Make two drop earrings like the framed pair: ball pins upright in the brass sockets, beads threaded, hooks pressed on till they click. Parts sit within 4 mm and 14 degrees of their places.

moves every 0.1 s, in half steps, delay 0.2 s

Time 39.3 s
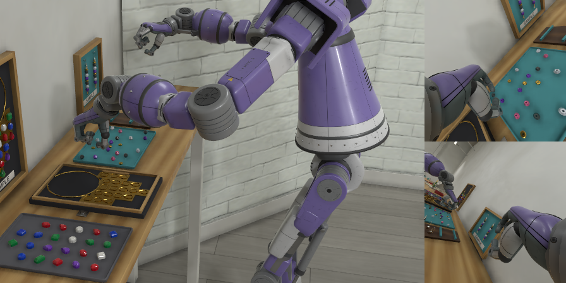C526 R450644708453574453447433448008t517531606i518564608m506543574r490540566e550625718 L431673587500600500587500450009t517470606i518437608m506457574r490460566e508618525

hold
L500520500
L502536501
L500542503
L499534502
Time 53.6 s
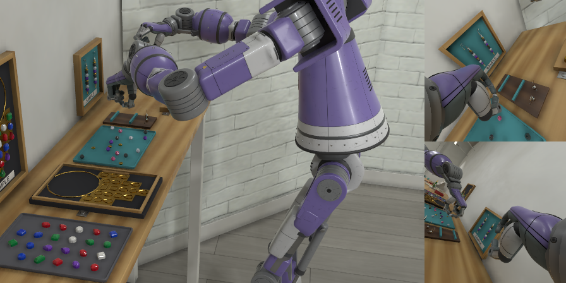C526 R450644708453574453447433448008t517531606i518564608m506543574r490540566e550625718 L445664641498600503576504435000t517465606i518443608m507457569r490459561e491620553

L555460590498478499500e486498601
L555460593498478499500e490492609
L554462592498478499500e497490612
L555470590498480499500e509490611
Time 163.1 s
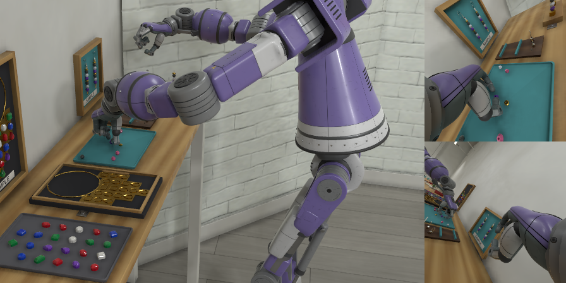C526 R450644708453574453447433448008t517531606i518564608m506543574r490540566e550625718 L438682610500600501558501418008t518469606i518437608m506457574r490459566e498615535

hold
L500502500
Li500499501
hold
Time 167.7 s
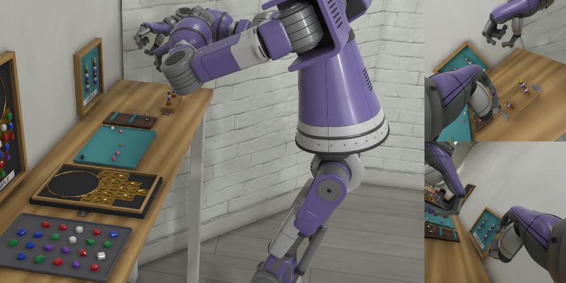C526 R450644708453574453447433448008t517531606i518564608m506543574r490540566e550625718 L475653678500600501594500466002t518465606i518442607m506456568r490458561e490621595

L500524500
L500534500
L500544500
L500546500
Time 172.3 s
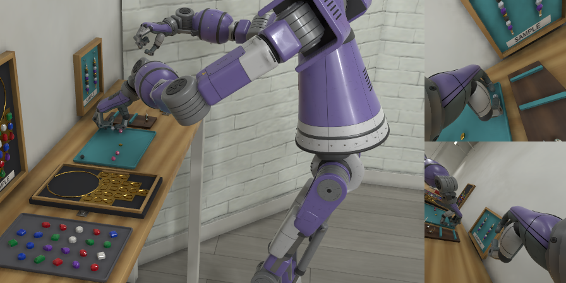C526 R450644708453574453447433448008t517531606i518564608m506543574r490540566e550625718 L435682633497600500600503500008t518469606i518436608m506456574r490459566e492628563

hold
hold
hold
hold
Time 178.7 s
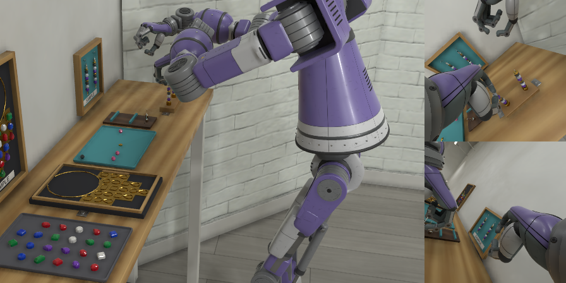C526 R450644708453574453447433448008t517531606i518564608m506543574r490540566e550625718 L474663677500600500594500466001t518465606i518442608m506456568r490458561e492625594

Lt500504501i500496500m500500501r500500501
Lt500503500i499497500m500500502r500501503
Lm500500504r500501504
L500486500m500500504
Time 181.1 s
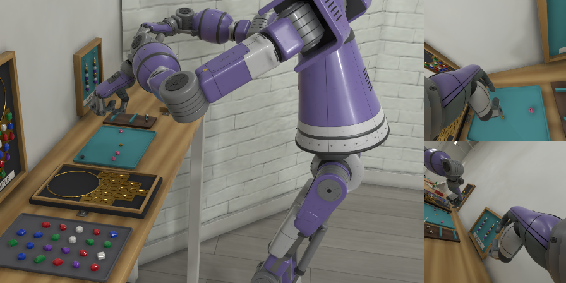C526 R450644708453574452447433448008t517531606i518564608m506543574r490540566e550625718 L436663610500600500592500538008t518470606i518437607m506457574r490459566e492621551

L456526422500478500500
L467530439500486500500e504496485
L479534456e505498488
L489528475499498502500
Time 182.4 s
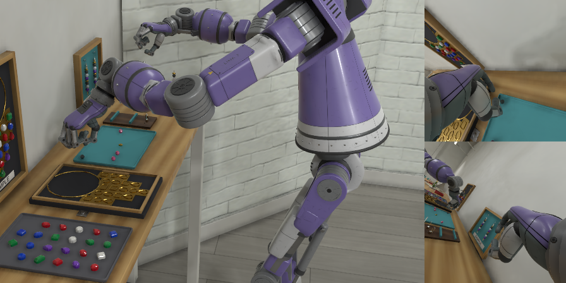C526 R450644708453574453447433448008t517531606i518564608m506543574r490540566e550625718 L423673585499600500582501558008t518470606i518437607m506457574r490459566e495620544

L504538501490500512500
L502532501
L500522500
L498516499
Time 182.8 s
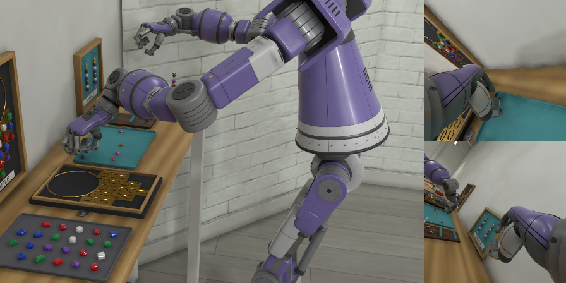C526 R450644708453574453447433448008t517531606i518564608m506543574r490540566e550625718 L423680585491599494581511557008t518470606i518437607m506457574r490459566e497624545

hold
hold
L502500501
hold
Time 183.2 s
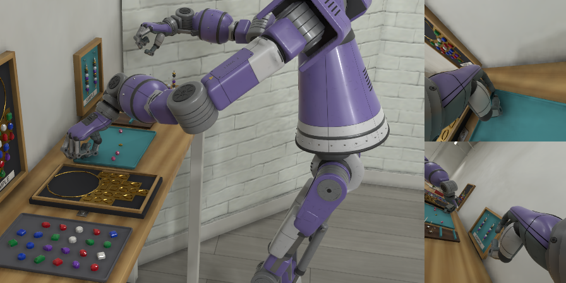C526 R450644708453574453447433448008t517531606i518564608m506543574r490540566e550625718 L423682585491599494581511557008t518470606i518437607m506457574r490459566e497625546

Lt500498500i500502500
Lt500495500i501504500
Li501505500
Li501505500
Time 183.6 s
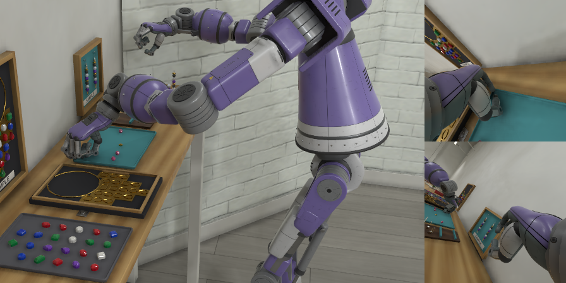C526 R450644708453574453447433448008t517531606i518564608m506543574r490540566e550625718 L423682585491599494581511557007t518469606i518438607m506457574r490459566e497625546

Li500504500
Lt500499500i500504500
Lt500502500i500501500
Lt500501499i500501499m500500498r500500498
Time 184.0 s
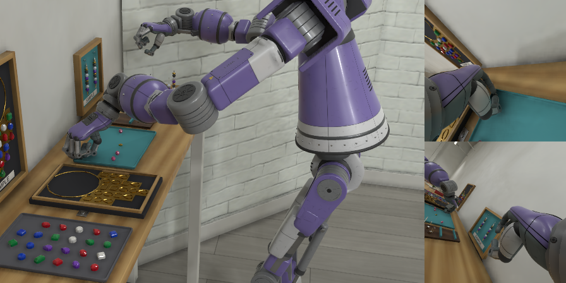C526 R450644708453574453447433448008t517531606i518564608m506543574r490540566e550625718 L423682585491599494581511557000t518465606i518443608m506457574r490459566e497625546

L500498500t500500499m500500497r500500497
L502484501t500498499i500503499m500500497
L505468507502502501500m500500497r500500497
L515464526500508500500
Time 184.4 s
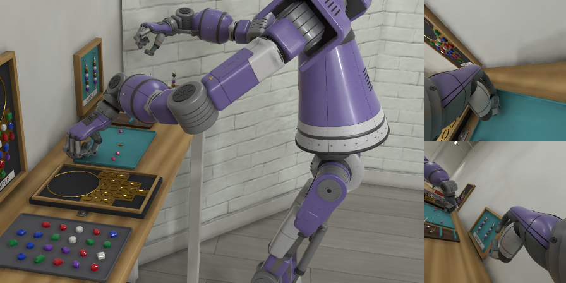C526 R450644708453574453447433448008t517531606i518564608m506543574r490540566e550625718 L423681585491599494581511557001t517466606i519443607m506456572r490459563e497625546

L526466547498514499500m500500498r500499498
L538468573500520497500e490494512
L546470585501524496500
L553470593501528496500
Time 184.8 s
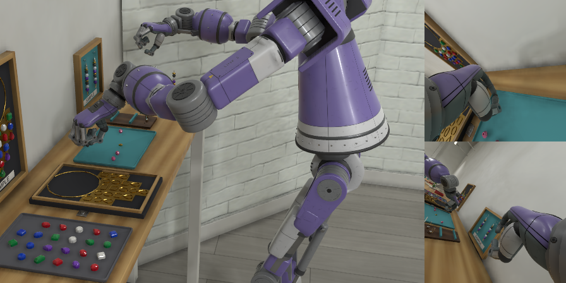C526 R450644708453574453447433448008t517531606i518564608m506543574r490540566e550625718 L427674592491599494585511551001t517466606i518444608m506456569r490459561e496624545

L553472593501528496500
L551470592500526497500
L551470592500526497500e485500543
L550470593501526496500e483498546
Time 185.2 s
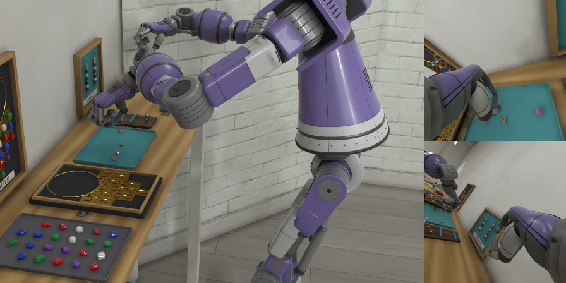C526 R450644708453574453447433448008t517531606i518564608m506543574r490540566e550625718 L439667614493600496595508532001t517466606i518444608m506456569r490458561e494624553

L551470592501526496500e485500550
L551472592501526496500e488502555
L553470593503528497500e489498561
L549472591500526497500e489496561
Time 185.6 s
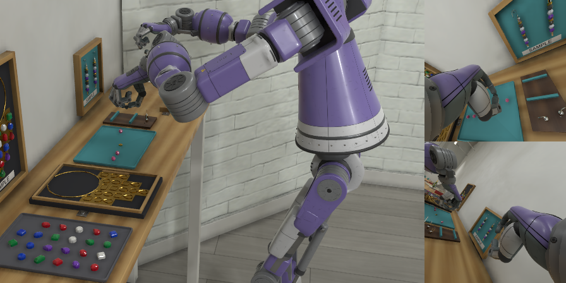C526 R450644708453574452447433448008t517531606i518564608m506543574r490540566e550625718 L449662631494600498599506515001t517466606i518444608m506456569r490458561e491624560

L551472589500526497500
L549470591501526496500
L551470592501528496500
L550470593501526496500
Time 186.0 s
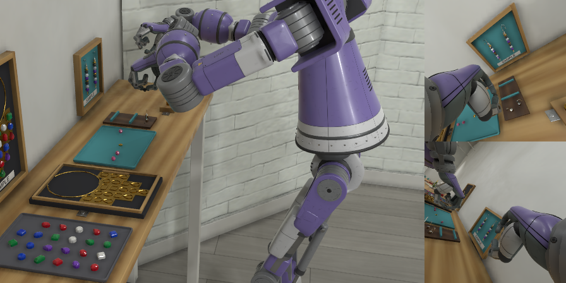C526 R450644708453574453447433448008t517531606i518564608m506543574r490540566e550625718 L460655651496600499600504496001t517466606i518444608m506456569r490458561e489624574

L551474592503526497500e501484571
L544486581503526497500
L537498568501526498500
L524514540501518498500
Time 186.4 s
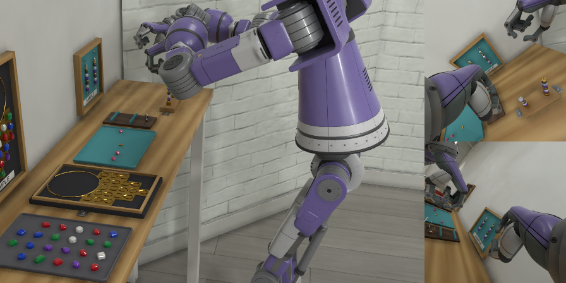C526 R450644708453574453447433448008t517531606i518564608m506543574r490540566e550625718 L471649672499600500597501474001t517466606i518444608m506456569r490458561e489621592

L512524517
L502518504500502500500
hold
hold
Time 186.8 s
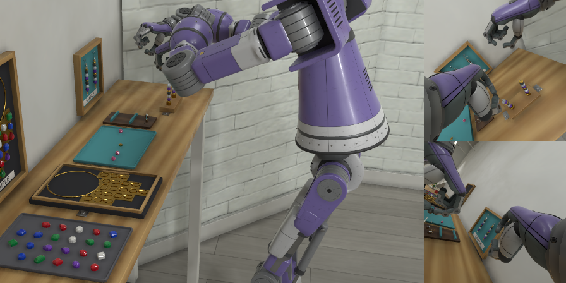C526 R450644708453574453447433448008t517531606i518564608m506543574r490540566e550625718 L475653678499600500594501466001t517466606i518444608m506456569r490458561e490622596

L500500500
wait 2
L498506499
L497510500
L497514500
L500518500
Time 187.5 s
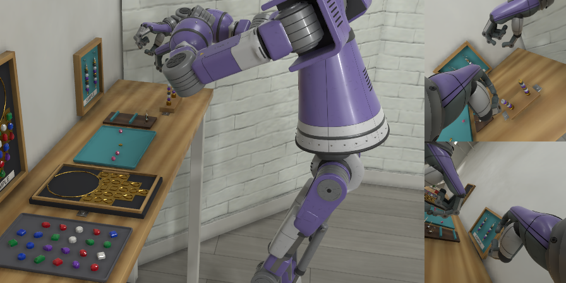C526 R450644708453574453447433448008t517531606i518564608m506543574r490540566e550625718 L475653678499600500594501466001t517466606i518444608m506456569r490458561e490622595

L500528500
L500532500
L500520500
L500508500
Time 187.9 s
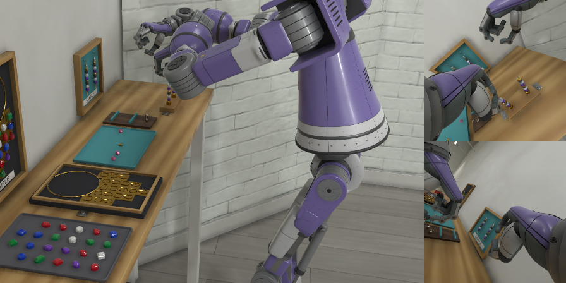C526 R450644708453574453447433448008t517531606i518564608m506543574r490540566e550625718 L474658678499600500594501466001t517466606i518444608m506456569r490458561e492625595

hold
hold
Lt500499500
Li500501500
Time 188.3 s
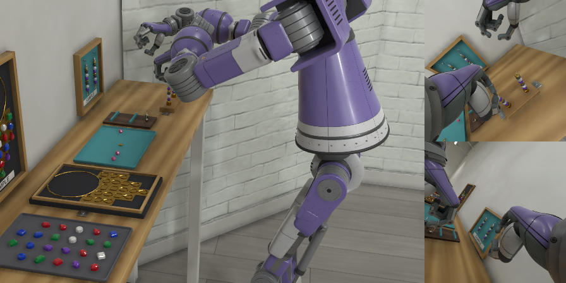C526 R450644708453574453447433448008t517531606i518564608m506543574r490540566e550625718 L474660678499600500594501466001t517466606i518444608m506456569r490458561e492625594

Lt500501500i500499500
Lt500501500i500498500
Lt500503500i500497500
Lt500505500i499493500m500500502r500501502
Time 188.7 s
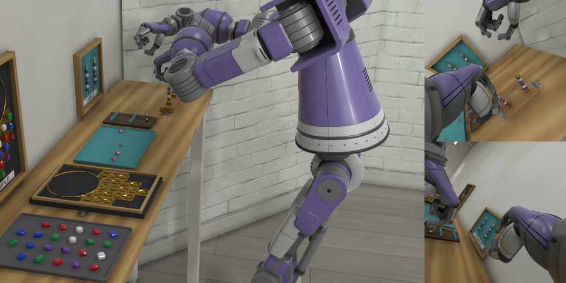C526 R450644708453574453447433448008t517531606i518564608m506543574r490540566e550625718 L474660678499600500594501466001t517466606i519444608m506456569r490458561e492625594

Lt500503500m500501503r500501504
Lt500501500m500500504r500501504
L500496500m500500504r500500503
L500472500m500500502
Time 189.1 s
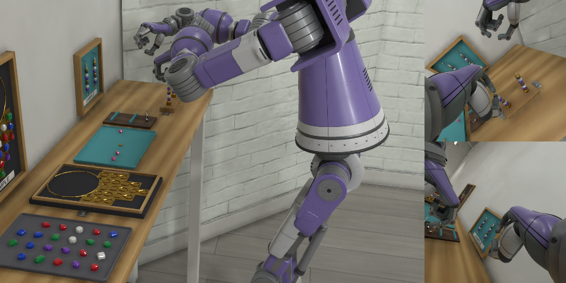C526 R450644708453574453447433448008t517531606i518564608m506543574r490540566e550625718 L474660678499600500594501466009t517470606i518437608m506457571r490459563e492625594

L498450496m500500502r500500501e484474500
L487448469500502500500
L474466434500504500500
L465494408
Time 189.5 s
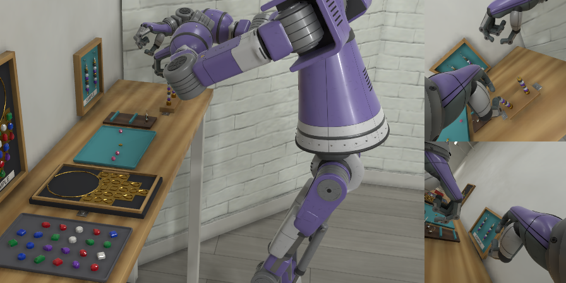C526 R450644708453574453447433448008t517531606i518564608m506543574r490540566e550625718 L474655677499600500594501466009t517470606i518436608m506457574r490459565e491623595

L462516398498504499500
L462528398e501502389
L461530397500504500500e508496387
L464530400e517494392
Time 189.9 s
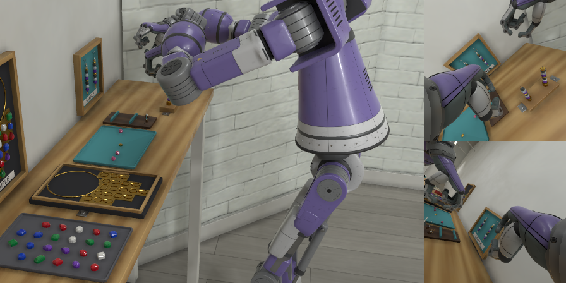C526 R450644708453574452447433448008t517531606i518564608m506543574r490540566e550625718 L468652661499600500593501464009t517470606i518436608m506457574r490460566e488622578

L462530398500504500500e523490394
L464530400e528484401
L462532396498502499500
L461530397500504500500
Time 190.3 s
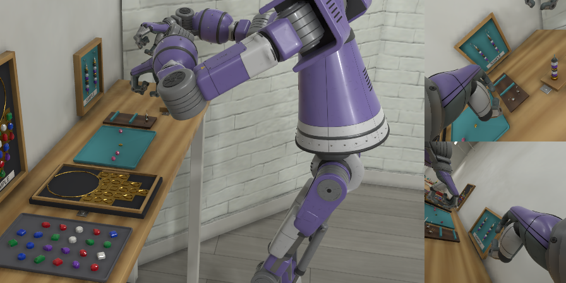C526 R450644708453574452447433448008t517531606i518564608m506543574r490540566e550625718 L459659636499600500592501461009t517470606i518436608m506457574r490460566e492620549

L463532401
L465532414500502500500
L468534435
L471536460500502500500
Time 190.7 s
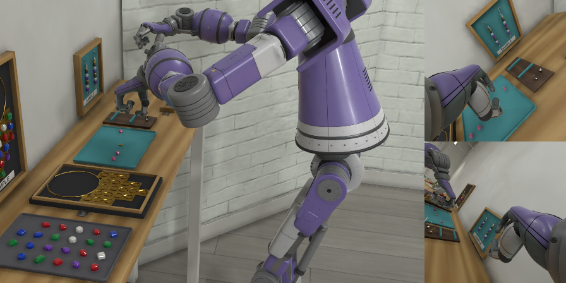C526 R450644708453574452447433448008t517531606i518564608m506543574r490540566e550625718 L452665618499600500591501459009t517470606i518436608m506457574r490460566e498616535

L475534480
L485524493
hold
L500500500
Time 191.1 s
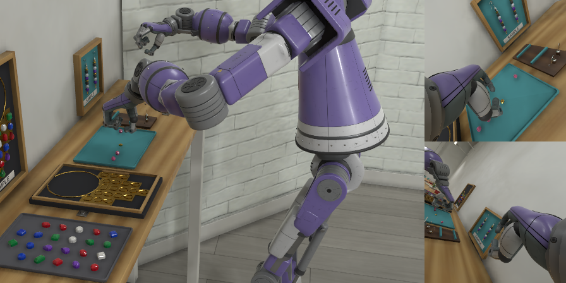C526 R450644708453574453447433448008t517531606i518564608m506543574r490540566e550625718 L446672608500600500591500458009t517470606i518436608m506457574r490460566e502615530

hold
hold
hold
L499518502
L500536503
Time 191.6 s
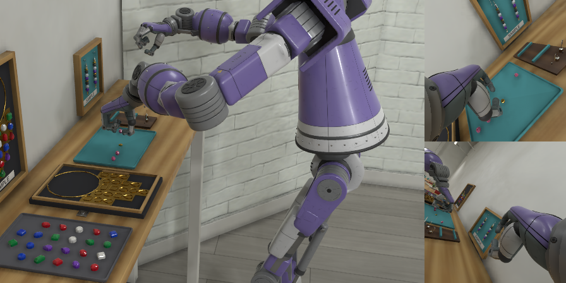C526 R450644708453574453447433448008t517531606i518564608m506543574r490540566e550625718 L445673607499600500591501458009t517470606i518436608m506457574r490460566e502615530

L500544503
L500538500e499510507
L502526501
L500516500
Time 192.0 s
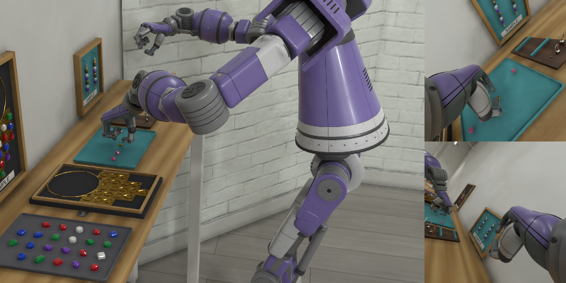C526 R450644708453574453447433448008t517531606i518564608m506543574r490540566e550625718 L445680608499600500591501458009t517470606i518436608m506457574r490460566e502618531

hold
hold
hold
hold
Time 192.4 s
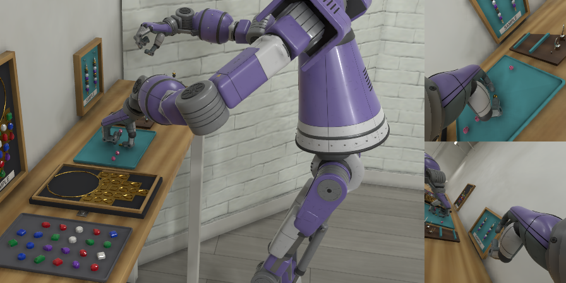C526 R450644708453574453447433448008t517531606i518564608m506543574r490540566e550625718 L445683608499600500591501458008t517470606i518436608m506457574r490460566e502619532

hold
hold
hold
Lt500499500i500501500
